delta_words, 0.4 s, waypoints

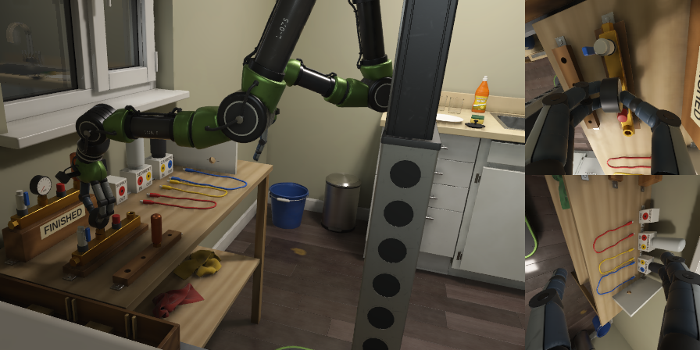R -52 329 1232, -58 80 19, -75 -61 25, 126, tips 0 -75 146, 12 74 147, -12 74 147. L -378 466 957, 14 98 -11, -79 17 59, 18, tips 0 17 143, 12 -20 145, -12 -15 144. Base. Camera 1377, 2 34 94, 100 -5 0

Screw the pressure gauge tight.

R right 0i500500500m500500500 L right 1 up 1 away 1 cw 57 close 15t500471485i500525490m500519492 B500500500
